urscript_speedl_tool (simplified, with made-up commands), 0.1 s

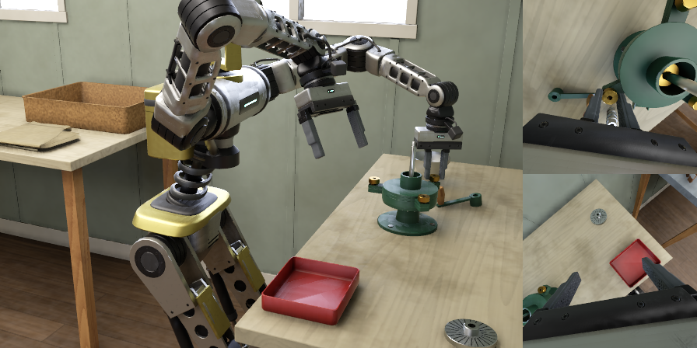R 156 334 1156, 32 86 -39, -78 0 -63, 110. L 448 508 1502, 0 100 0, -100 0 3, 27. Base. Camera 1425, 0 32 95, 100 0 0

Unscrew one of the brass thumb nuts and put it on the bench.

right: speedl(in_tool([0.000, 0.000, 0.000, 0.00, 0.00, 0.00]), a=5)
right: rq_move(0)
left: speedl(in_tool([0.000, 0.000, 0.000, 0.00, 0.00, -1.06]), a=5)
left: rq_move(223)
set_base([0.000, 0.000, 0.00])
